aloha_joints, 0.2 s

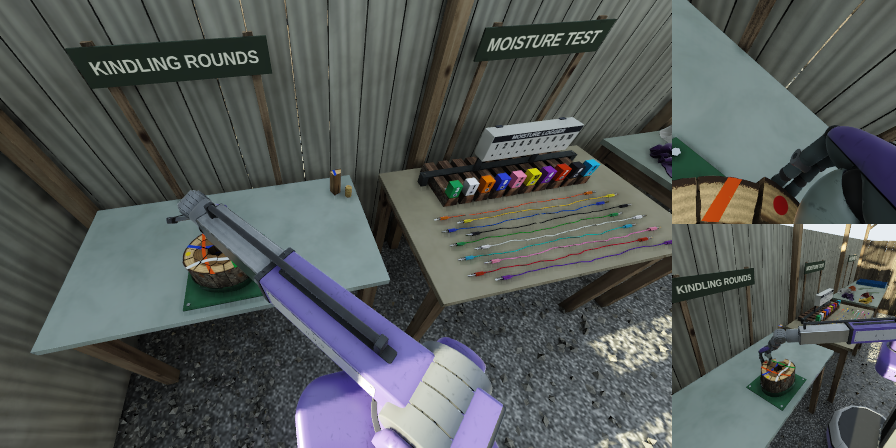R joints -37 85 232 -21 -61 42, 708 442 128, -10 -1 -99, 99 1 -10, 32, tips 14 24 122, 24 71 124, 7 71 123, -8 28 65, -17 31 56. Torso joints 699. Base. Head -12 50. Camera 32 156 874, 63 -14 -77, -21 -98 0
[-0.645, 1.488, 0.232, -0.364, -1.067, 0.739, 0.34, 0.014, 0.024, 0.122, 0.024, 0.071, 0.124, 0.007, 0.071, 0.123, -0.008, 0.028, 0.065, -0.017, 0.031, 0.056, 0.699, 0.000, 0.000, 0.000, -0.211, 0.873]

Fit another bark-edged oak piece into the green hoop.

[-0.645, 1.488, 0.232, -0.364, -1.066, 0.739, 0.36, 0.014, 0.023, 0.122, 0.024, 0.072, 0.124, 0.007, 0.072, 0.123, -0.008, 0.029, 0.065, -0.017, 0.031, 0.056, 0.699, 0.000, 0.000, 0.000, -0.211, 0.873]
